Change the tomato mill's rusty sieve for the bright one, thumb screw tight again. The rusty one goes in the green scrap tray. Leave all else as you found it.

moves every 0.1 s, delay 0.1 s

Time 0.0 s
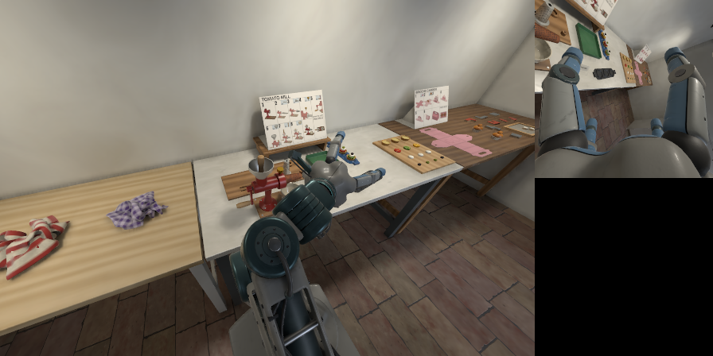C541 R549577348555529578583469453160t500407658i593500658m500593658r407500658e518592245

hold
B500500502
B500500507
B500500514
B500500522
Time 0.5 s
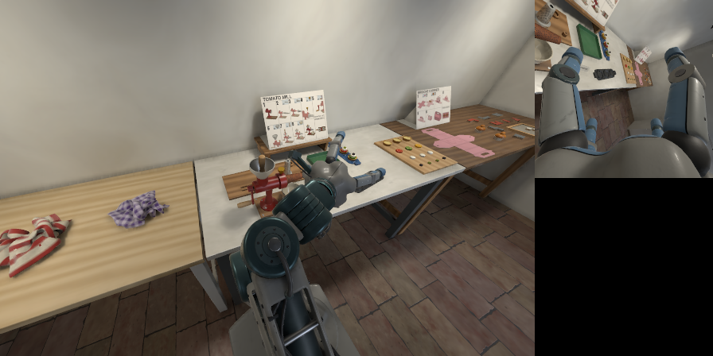C541 R549577348555529578583469453160t500407658i593500658m500593658r407500658e518592245

B500500528
B500500535
B500500541
R499500500 B500500546
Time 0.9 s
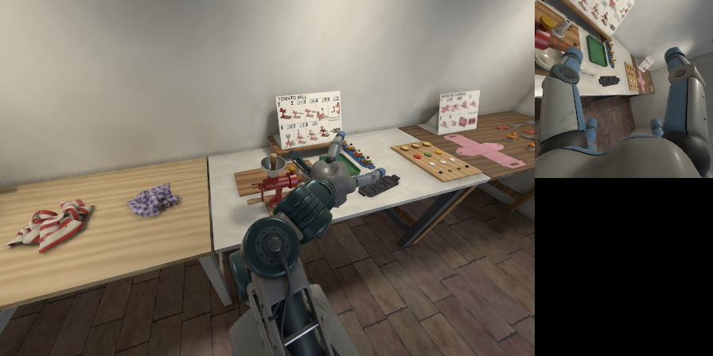C541 R549577348555529578583469453160t500407658i593500658m500593658r407500658e518592245

B500500551
B500500557
B500500562
B500500566
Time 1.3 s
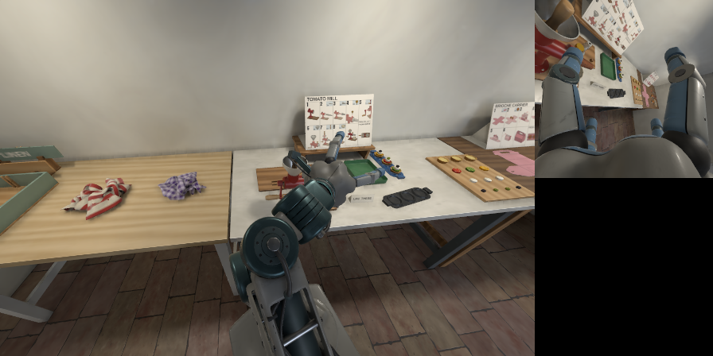C541 R549577348555529578583469453160t500407658i593500658m500593658r407500658e518592245

B500500569
B500500573
B500500576
B500500579
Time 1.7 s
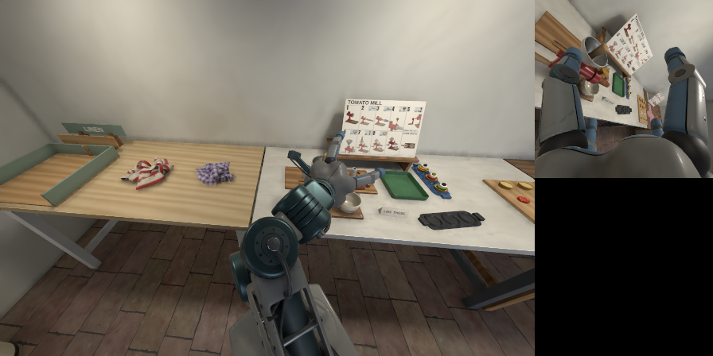C541 R549577348555529578583469453160t500407658i593500658m500593658r407500658e518592245

B500500580
B500500581
B500500582
B500500583
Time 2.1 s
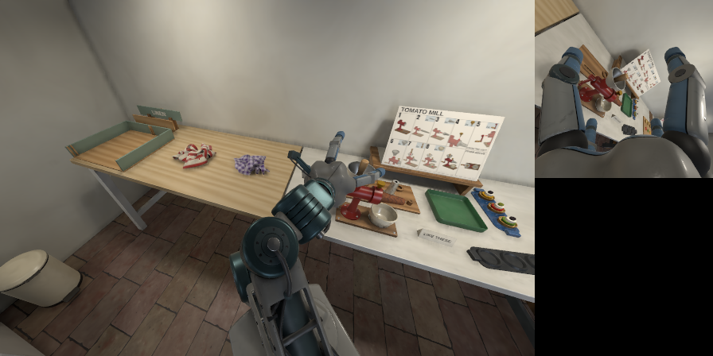C541 R549577348555529578583469453160t500407658i593500658m500593658r407500658e518592245

B500500582
B500500581
B500500579
B500500576
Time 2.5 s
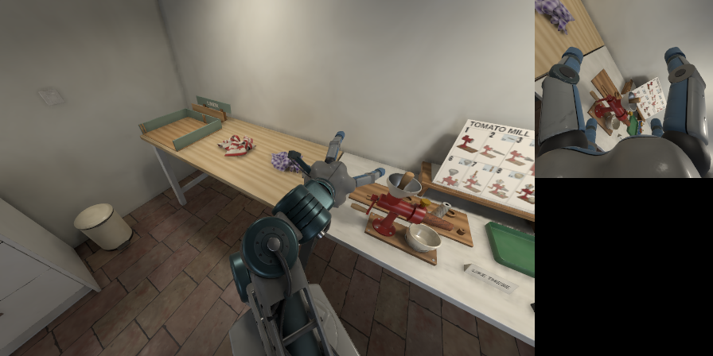C541 R549577348555529578583469453160t500407658i593500658m500593658r407500658e518592245

B500500573
B500500570
B500500567
B500500562
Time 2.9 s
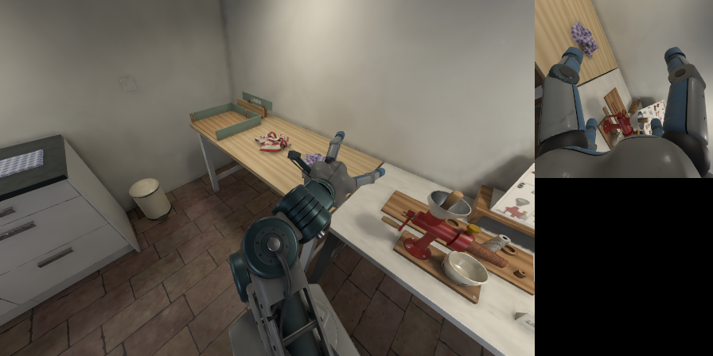C541 R549577348555529578583469453160t500407658i593500658m500593658r407500658e518592245

B500500557
B500500551
B500500546
B500500540
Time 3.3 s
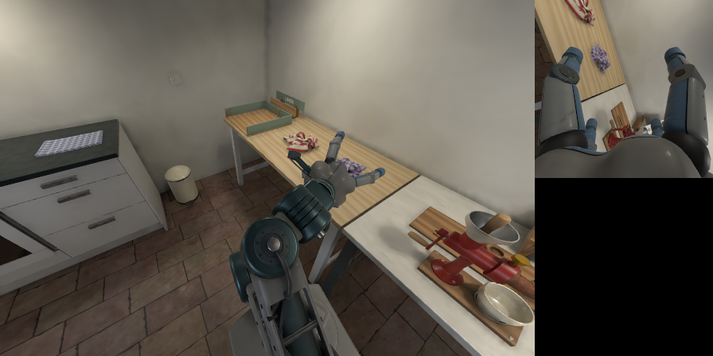C541 R549577348555529578583469453160t500407658i593500658m500593658r407500658e518592245

B500500534
B500500527
B500500521
R501500500 B500500514
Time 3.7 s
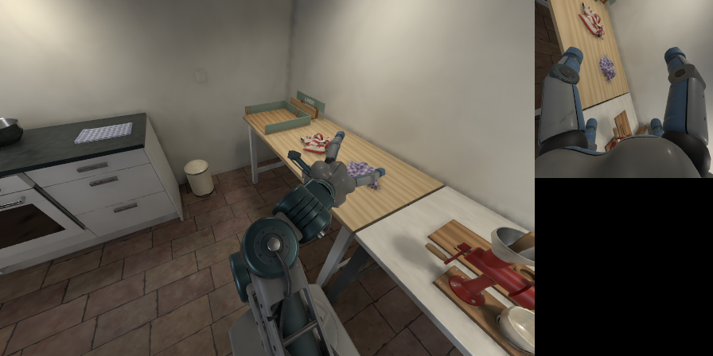C541 R549577348555529578583469453160t500407658i593500658m500593658r407500658e518592245

B500500507
B498500499
B493500489
B486500478
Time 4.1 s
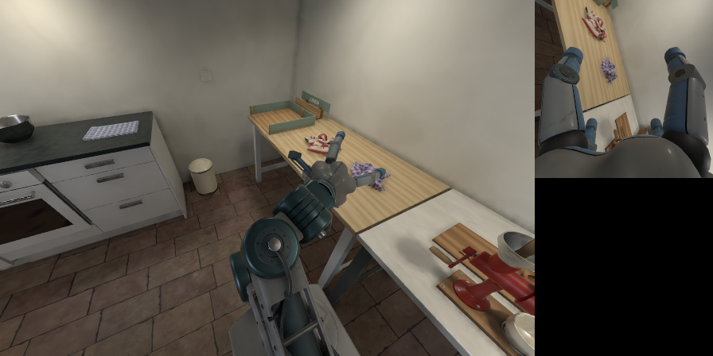C541 R549577348555529578583469453160t500407658i593500658m500593658r407500658e518592245

B479501467
R501500499 B472501457
B465502449
B460502441
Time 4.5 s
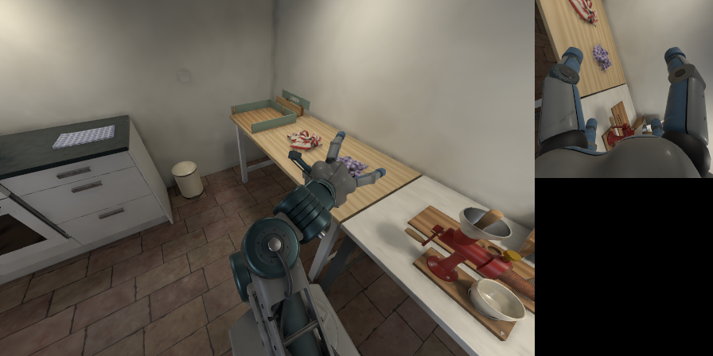C541 R550577348555529578583469453160t500407658i593500658m500593658r407500658e518592245

R501499499 B456503435
B453503431
B450503428
B448504425
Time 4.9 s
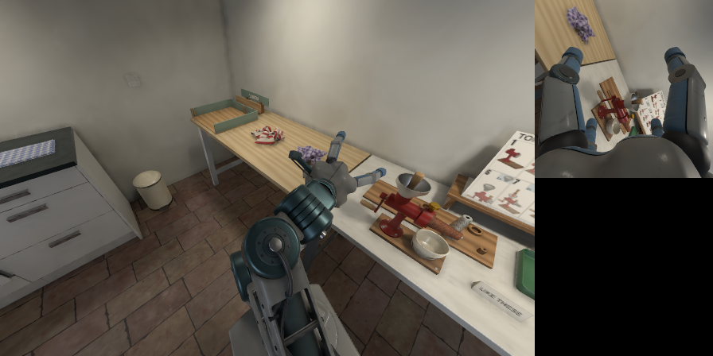C541 R550577348555529578583469453160t500407658i593500658m500593658r407500658e518593245

R500500500 B448504423
B450504427
B452503431
B454503434
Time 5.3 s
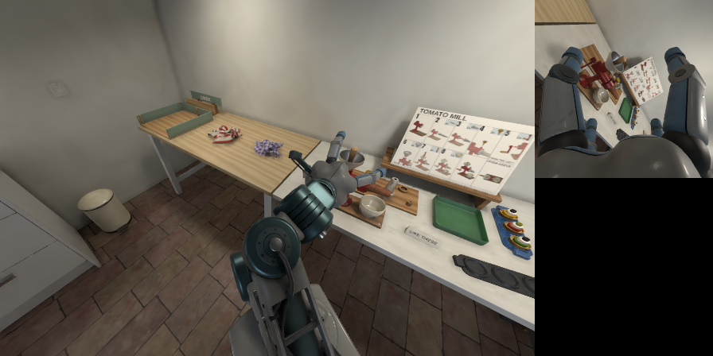C541 R550577348555529578583469453160t500407658i593500658m500593658r407500658e518593245

B458503439
B463502446
B469502457
R499500500 B476501465
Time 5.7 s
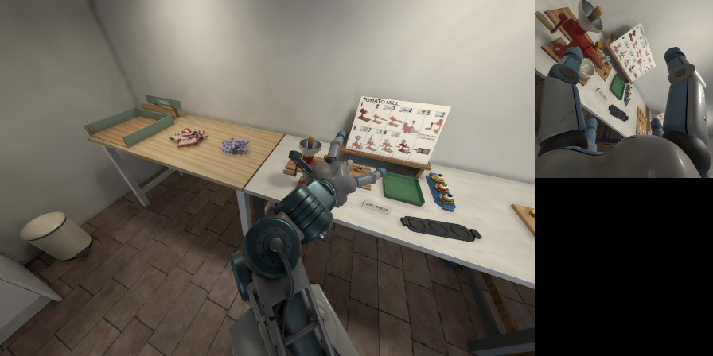C541 R550577348555529578583470453160t500407658i593500658m500593658r407500658e518593245

B483501475
B490501485
R499500501
hold
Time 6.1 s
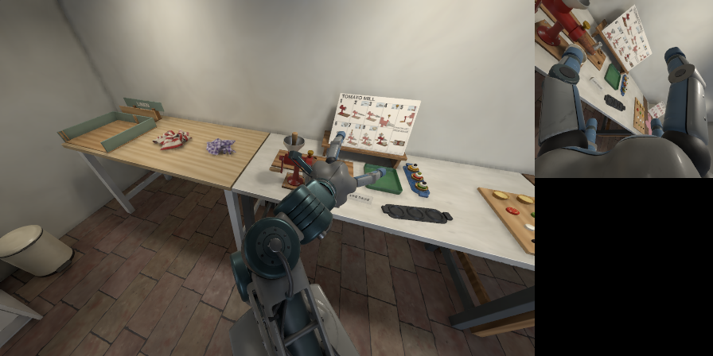C541 R549577348555529578583470453160t500407658i593500658m500593658r407500658e518592245

hold
hold
hold
hold
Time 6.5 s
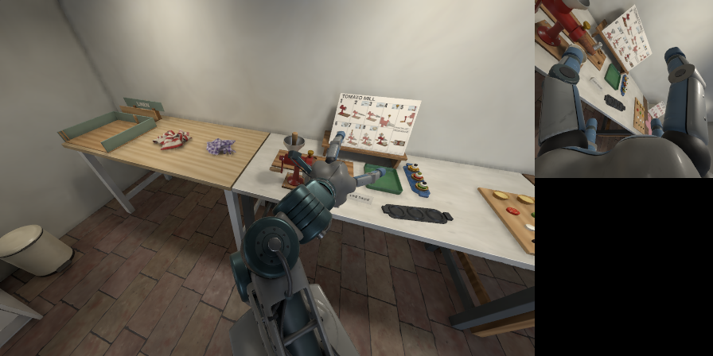C541 R549577348555529578583469453160t500407658i593500658m500593658r407500658e518592245

Ri501500500r499500500 B500500500
Ri507500497r493500497
Ri517500491r483500491
Ri519500489r481500489
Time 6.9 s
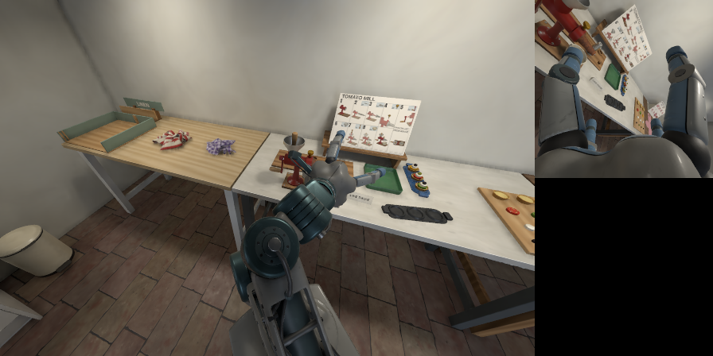C541 R549577348555529578583469453160t500407658i600500655m500593658r400500655e518592245

Ri521500486r479500486
Ri516500488r484500488
Ri511500491r489500491
hold
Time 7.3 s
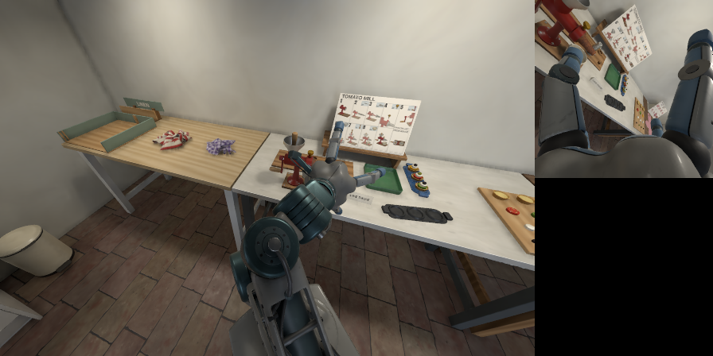C541 R549577348555529578583469453160t500407658i622500640m500593658r378500640e518592245

hold
R501506514499497502500t500505500m500495500
R502513530498493504500t500511500m500489500
R505519543496490506500t500508500m500493500
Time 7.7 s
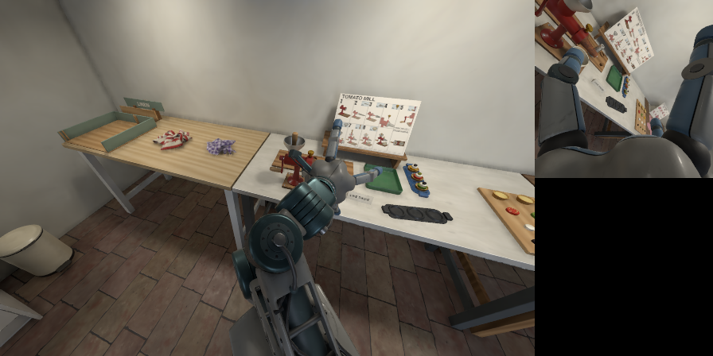C541 R550580355550532581586471458156t500413658i624500638m500588658r376500638e524593250

R504521547496488507500t500507502i498500502m500488503r502500502
R504521548496487507500t500503500i501500500m500497500r499500500
R504521547496488507500t500508499m500491499
R503517536497490505500t500508499e547489524
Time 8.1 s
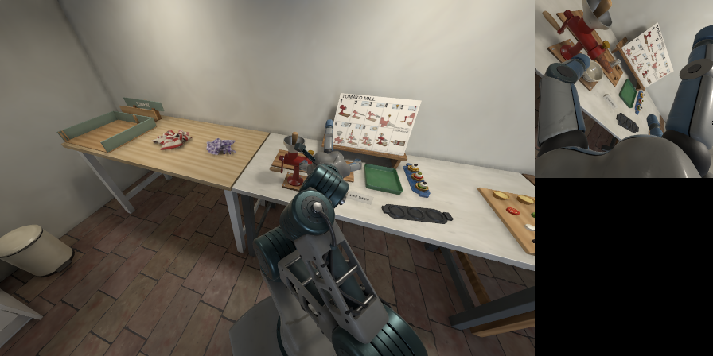C541 R551589375531541585595479476139t500421658i624500638m500579659r376500638e547591265

R502510521498494503500t500510499m500492499e527492510
R500505512499496502500t500504500i499500501m500496500r501500501e518493506
R500505511499497502500t500516500i497500503m500475500r503500503
R501505512499497502500t500506500i499500500m500492500r501500500e523492512
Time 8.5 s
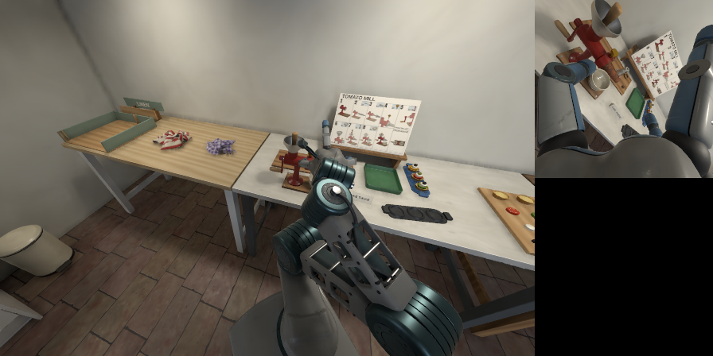C541 R551593383524545586597482483116t500432658i623500639m500567658r377500639e557587270

R501505511500497502500t500519498i498500502m500472497r502500502e530493518
R501505511500497502500t500494500i501500499m500509499r499500499e538493527
R501505512499497501500e543489536
R502504514499497501500e542478537
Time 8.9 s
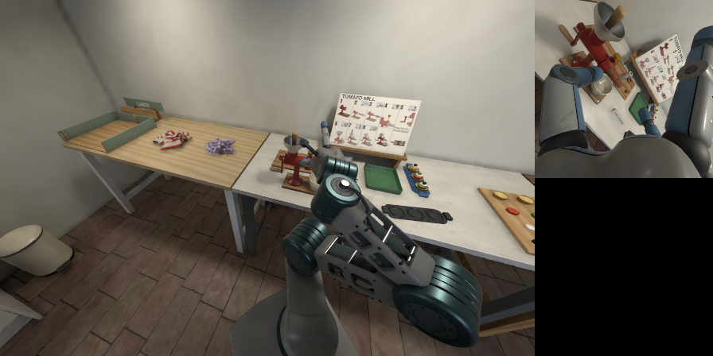C541 R551595388518546587598484488107t500435658i623500639m500561658r377500639e573583281

R501503512499497501500t500502500i501500499m500501500r499500499e537467528
R500503512500497501500e512457493
R499507514499496502500m500496500e482457467
R499510515498495503500e471468469
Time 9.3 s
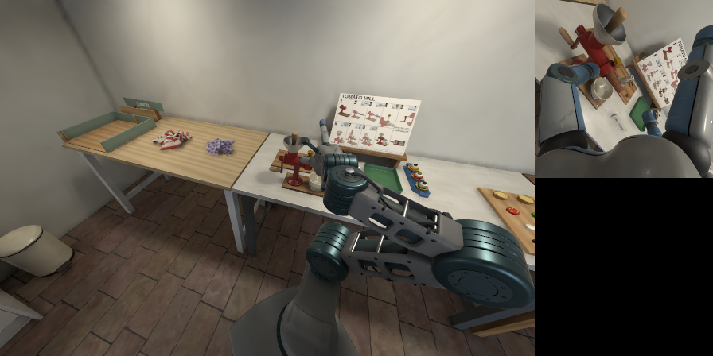C541 R552597394514548587599486491107t500437658i624500638m500563658r376500638e578566281

R500510517498494504500e472478482
R500509518499493504500e476482493
R500507517499493503500m500499500e479486501
R501510525498492504500t500504500m500495500
